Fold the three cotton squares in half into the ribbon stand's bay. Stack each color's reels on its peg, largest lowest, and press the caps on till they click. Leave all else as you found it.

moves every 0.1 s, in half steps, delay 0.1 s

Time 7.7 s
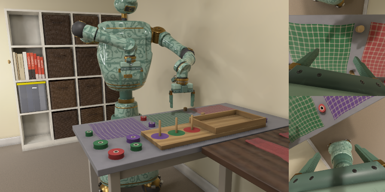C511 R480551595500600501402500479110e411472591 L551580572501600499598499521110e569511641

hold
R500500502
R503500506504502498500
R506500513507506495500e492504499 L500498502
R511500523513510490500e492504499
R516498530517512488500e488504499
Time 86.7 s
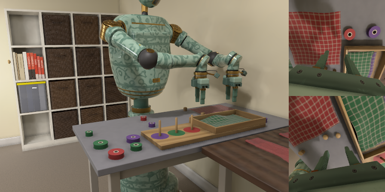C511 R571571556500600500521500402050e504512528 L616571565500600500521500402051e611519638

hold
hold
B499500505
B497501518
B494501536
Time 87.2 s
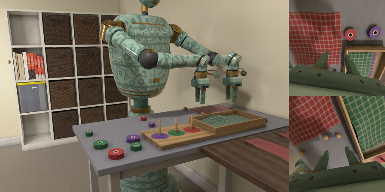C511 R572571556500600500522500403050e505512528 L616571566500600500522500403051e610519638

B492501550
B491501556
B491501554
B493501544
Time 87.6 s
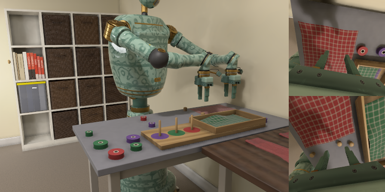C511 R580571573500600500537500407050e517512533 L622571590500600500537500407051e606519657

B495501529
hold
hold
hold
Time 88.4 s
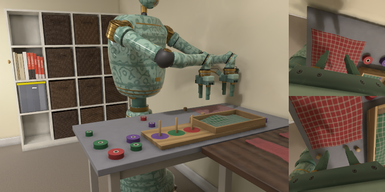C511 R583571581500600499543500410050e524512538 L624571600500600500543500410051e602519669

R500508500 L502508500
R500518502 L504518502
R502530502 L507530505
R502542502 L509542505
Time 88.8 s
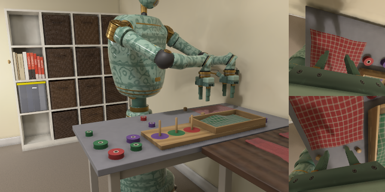C511 R583574581500600500543500410050e524513539 L624574600500600500543500410051e601519669

R502550504 L513550505
R504550504 L513552505
R504550504 L511550505
R502546504 L510546503
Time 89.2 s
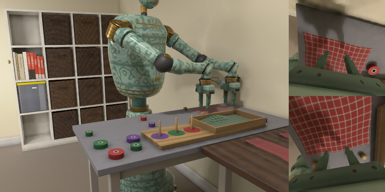C511 R584585581499600500543500410050e523518543 L627585601500600500543500410051e598523668

R502534504 L506534501500502500500
R500520502 L504520502
R500508500500502498500 L502508502
L500502502
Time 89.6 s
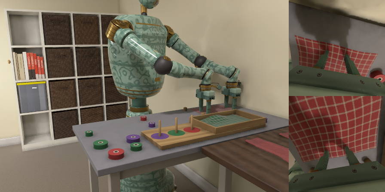C511 R585592582500600500543500410050e523521547 L629592601500600500542500409051e596525665

hold
hold
R500500500
R500502500 L500502500
R498504502 L500504500
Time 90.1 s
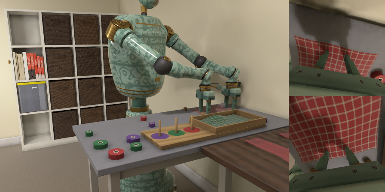C511 R585592582500600500543500410050e523521547 L629592602500600500542500409051e596525666

R498504500 L498506500
R500504500
R500506500
hold
R500506500500500500500
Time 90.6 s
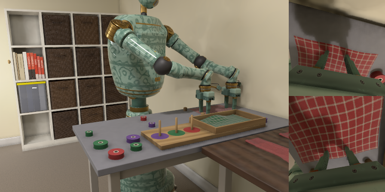C511 R584593582500600500543500410050e523521547 L629592601501600500542500409050e596525666

hold
hold
R500504500500500500493 L500506500500500502493
hold
hold
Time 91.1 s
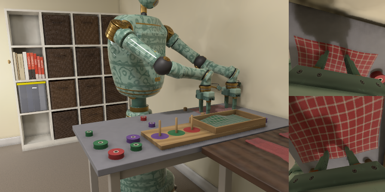C511 R584593582500600501543501410044e523521547 L629592601500600500542499409044e596525665

L498504502
R500506498498500500494 L498504502502498500494
R500504498 L498506500
R500504498500502500493 L498506500500500502493
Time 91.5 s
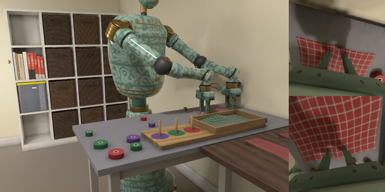C511 R584593582500600500543501410038e523521548 L629592601501600500543500410038e596525666

hold
R500504498498500498494 L498506502500500502494
hold
R500506498500500500493 L498506502502500500493
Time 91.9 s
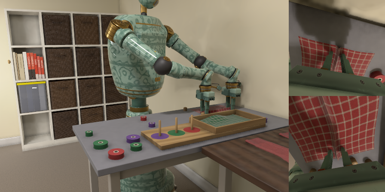C511 R584593582500600500543500410026e523521548 L629592601500600500543500410026e596525665

hold
R500506498498500500494 L498504502500500502494
R500504498 L498506502500500502500
R500504498500500500493 L500506502500500500493
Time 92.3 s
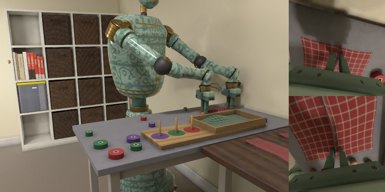C511 R584593582500600500543500410015e523521548 L629592601500600500543500410014e596525665

R500504498500500500493 L500506502500500500493
hold
R500506498498500500495
hold
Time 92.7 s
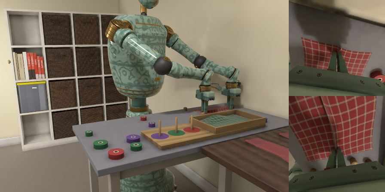C511 R584593582500600500543500410002e523521548 L629592601501600499543499410005e596525666

hold
hold
R500504498
hold
hold
R500506498
hold
hold
hold
R500504498
hold
hold
R500506498
hold
hold
hold
R500504498
hold
R500506498
hold
hold
R500504498
hold
R500506498
hold
hold
R500504498
hold
R500506498
hold
hold
hold
R500504498
hold
hold
R500506498
hold
hold
hold
hold
R500504498
hold
hold
R500506498
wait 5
L500502500500500500504
L498502500502500502495
hold
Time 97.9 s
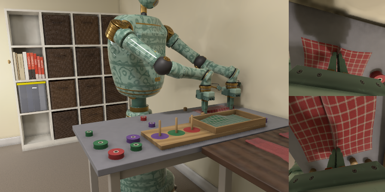C511 R584593582500600500543500410002e523521548 L629592601500600500543500410008e596525665

L500504500500500500500
hold
hold
hold
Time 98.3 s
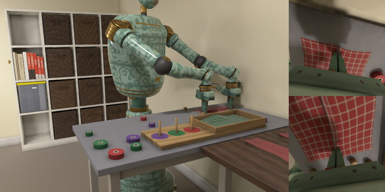C511 R584593582500600500543500410002e523521548 L629592601500600500543500410002e596525665

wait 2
R500498498 L500496502
R500490498 L500488502
R500476500 L500476500
R498466500 L500466500
R500460500 L500460500
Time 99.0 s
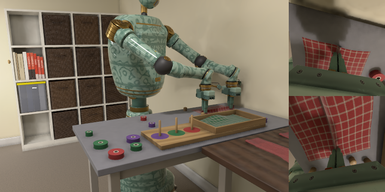C511 R585590582500600500543500410002e523521547 L629590602500600500543500410002e597525666

R500460500502502500500 L500458500
R500458500 L500458500
R500458500500500500500 L500458500
R498460502 L500458500
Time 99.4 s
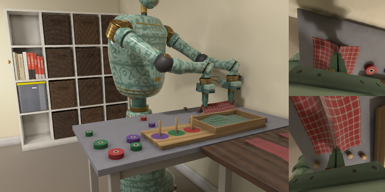C511 R585581582500600500542500409002e523517543 L629581601500600500543500410002e599522668

R500458502 L500460500
R500458500 L500460500
R500458500 L498458500
R498460500 L500458500
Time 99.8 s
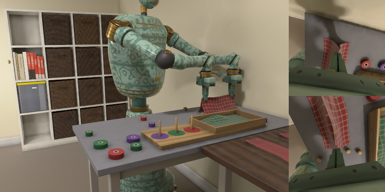C511 R585572582500600500543500410002e525513540 L629572602500600500543500410002e602518669

R500460500 L500460500
R500458500 L500460500
R498458500 L498458498
R495462495 L497462492
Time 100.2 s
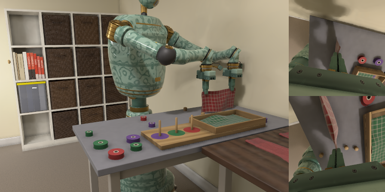C511 R585563582500600500543500410002e526508538 L629563602500600500543500410002e604514670

R494466487500502500500 L494466487
R491470479 L491470477
R489474473500500500500 L489474471
R489476471 L487476471
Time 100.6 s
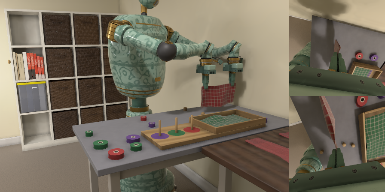C511 R583555579500600500542500409002e526503534 L628555599500600501543501410002e606510667

R489478475 L487478473
R492484481 L492484481498500500500
R495490489 L494488487
R497494494
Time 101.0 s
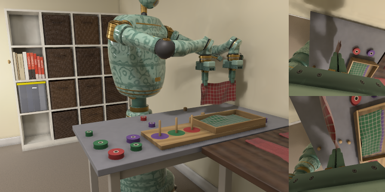C511 R581551573500600500542500409002e524500529 L626550593500600500543500410002e607507662

hold
hold
hold
hold
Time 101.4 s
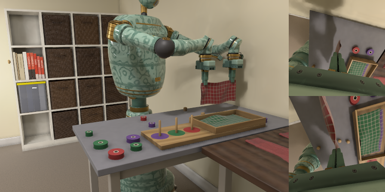C511 R581550573500600500542500409002e523499528 L625550592500600500543500410002e607507662

hold
hold
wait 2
B500500499
B501500491
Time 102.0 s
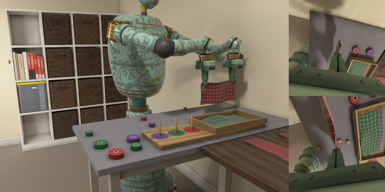C511 R581550573500600500542500409002e523499528 L625550592500600500543500410002e607507662

B504499475
R500500498 B506498458
B507498447
B508498444
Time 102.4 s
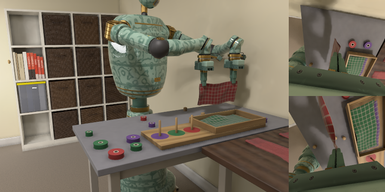C511 R577550563500600500534500406002e517499525 L622550578500600500534500406002e610507652

B508498448
B506498460
B503499478
L498498502
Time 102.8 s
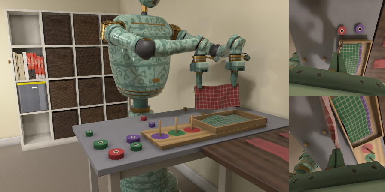C511 R568550548500600500520500402002e502500519 L615550557500600500521500402002e613507630

hold
hold
hold
hold
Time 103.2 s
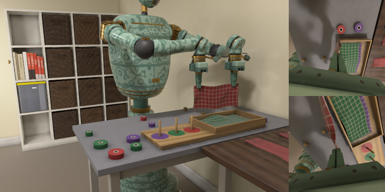C511 R567550548500600500520500402002e501499519 L615550557500600500520500402002e614507629

hold
hold
hold
hold
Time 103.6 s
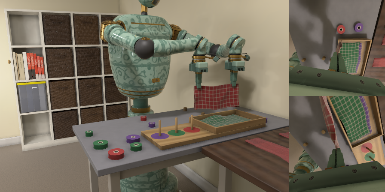C511 R567550548500600500520500402002e501499519 L615550557500600500520500402002e614507629

hold
hold
hold
hold
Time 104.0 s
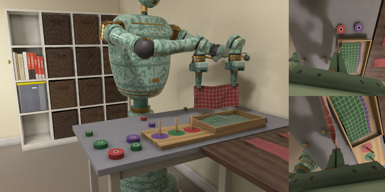C511 R567550548500600500520500402002e501499519 L615550557500600500520500402002e614507629

hold
hold
hold
hold
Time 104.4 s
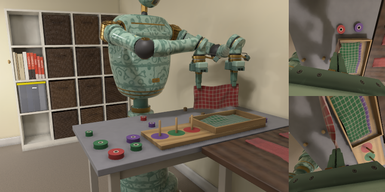C511 R567550548500600500520500402002e501499519 L615550557500600500520500402002e614507629

hold
hold
hold
hold
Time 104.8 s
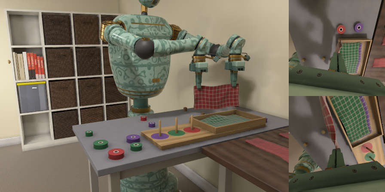C511 R567550548500600500520500402002e501499519 L615550557500600500520500402002e614507629

hold
hold
hold
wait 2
R501498494498498500500 L500498496498498498500
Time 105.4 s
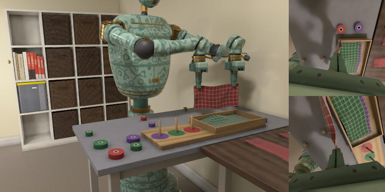C511 R567550548500600500520500402002e501499519 L615550557500600500520500402002e614507629

R502498486496498498500 L501500492496498498500
R503500475492496497500 L500500484492496499500
R504500465489492495500 L501498478490492497500
R508498451485490496500 L502498470485490494500
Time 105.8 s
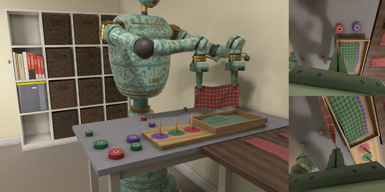C511 R568550545501600497522496402002e500499519 L615550555501600496522496403002e613508628

R509498443481488494500 L502500464483488492500
R511498438481488494500 L503500461481488492500
R511498436479488494500 L505500459479488494500
R513498436479488494500 L505498459479486494500
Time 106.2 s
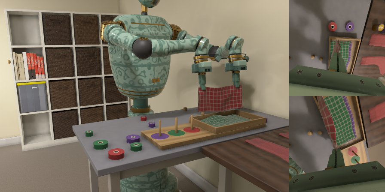C511 R570550533506599485530484406002e498499517 L616550547506599485530484406002e611510627

R513498438481486494500 L505498459481486492500
R511498440481488492500 L505500461481488492500
R511498442481490492500 L505502461483490494500
R514500448483492494500 L510502463485494494500
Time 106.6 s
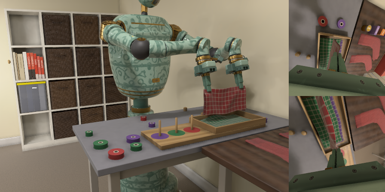C511 R573550519513595471537469413002e496500516 L617550537513595471538468413002e609513625

R515504454487496495500 L512504462487496493500
R515506458489498495500 L514506462487496495500
R516506462489498495500 L514508464489498495500
R514506466489500495500 L514508466491500495500
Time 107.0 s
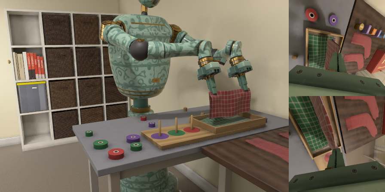C511 R578551507518591462539458418002e496501516 L620551527518590462540457419002e605514620

R514506468491500495500 L514506468491500495500
R513506472494500497500 L511504473491500495500
R510504479494500497500 L508504479494500497500
R507502487 L506504485496500498500
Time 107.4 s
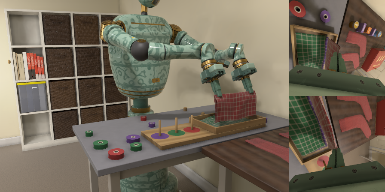C511 R580553500520588457538452421002e497501517 L623553521521588457538452421002e604513617

R503502492498500498500 L505502491
hold
hold
L498498500
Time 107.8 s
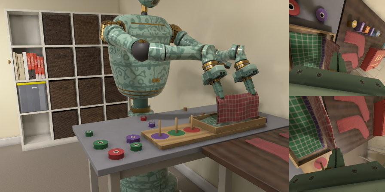C511 R582553498521587455537450422002e497502517 L624553519522587455538450422002e603513615

hold
hold
hold
hold
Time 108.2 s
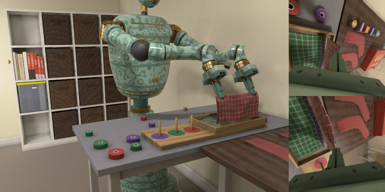C511 R581553498521587455537450422002e497502517 L624553519522587455538450422002e603513615

hold
hold
hold
hold
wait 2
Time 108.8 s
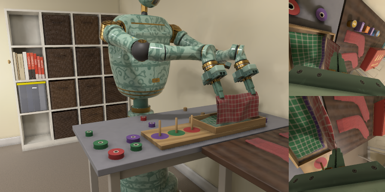C511 R581553498521587455537450422002e497502517 L624553519522587455538450422002e603513615

hold
R500502500 L498504502
R498508502 L498510502
R498516502 L498516502
R498522502 L498522502
R496524504 L496524504498500498500
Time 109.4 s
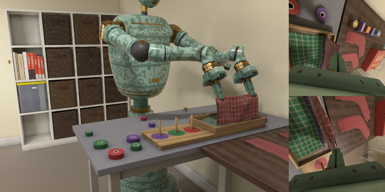C511 R581556498521587455537450422002e497503518 L624556519522587455538450422002e602514616

R495524509498500498500 L495522509
R492520515 L494520515498500498500
R490516519496500498500 L490516519496500498500
R489514523496500498500 L489514523496500498500
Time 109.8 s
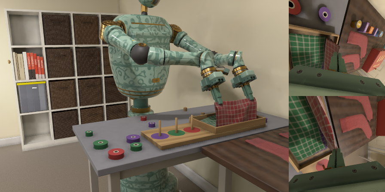C511 R580561500522586454537449422002e496506518 L623561521522586454537449423002e602517618

R487514526496500496500 L489514525496500496500
R487514524494500497500 L489514525494500497500
R489516523494500497500 L489514523494500497500
R489516523494500497500 L491514523494500497500
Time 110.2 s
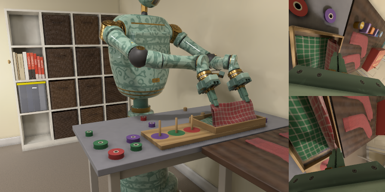C511 R578565506524583450536445425002e493510519 L620565527524583450536445425002e603523628

R489518523492500497500 L491516523494500497500
R489518523492500497500 L488518522494500497500
R490520521492498497500 L490520521492500497500
R490522519494498497500 L490522521491500495500
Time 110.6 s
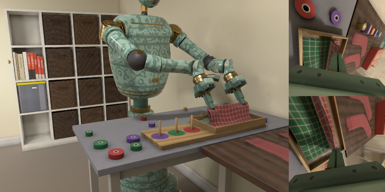C511 R575568511526580446534440428002e492513520 L618569531526581447535441427002e603526633

R490522519494500497500 L492522519491500495500
R490520519492500497500 L492520517492500497500
R492522517492500497500 L492520519494500497500
R492522515492500497500 L492522517494500497500
